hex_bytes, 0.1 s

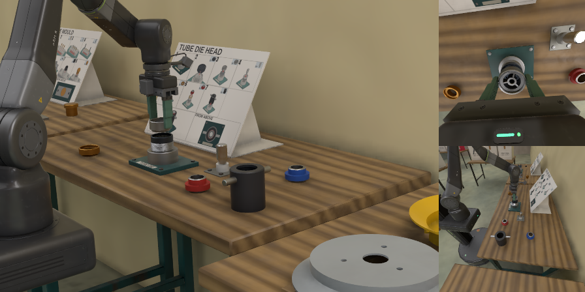R -168 406 1827, 0 100 0, 61 0 -80, 57. Base. Camera 523, -1 25 97, 100 4 0

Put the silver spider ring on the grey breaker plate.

7FF7FE824800800800923800800800
